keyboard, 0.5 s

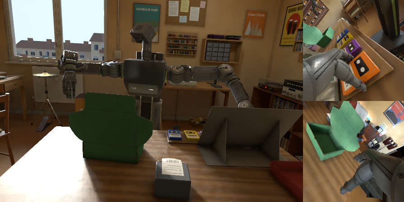R -384 249 1018, -1 100 0, 30 0 -95, 81, tips 13 -11 103, 17 88 105, 3 90 105, -11 91 102, -23 88 86. L 450 469 1112, 0 100 0, 100 0 5, 81, tips 12 7 104, 17 -86 105, 3 -86 105, -10 -87 102, -24 -86 87. Base. Camera 494, 1 25 97, 100 -6 0

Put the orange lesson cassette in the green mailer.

L> x16 thumb 0 -10 1 index 0 7 0 middle 0 9 0 ring 0 10 0 little 0 5 3
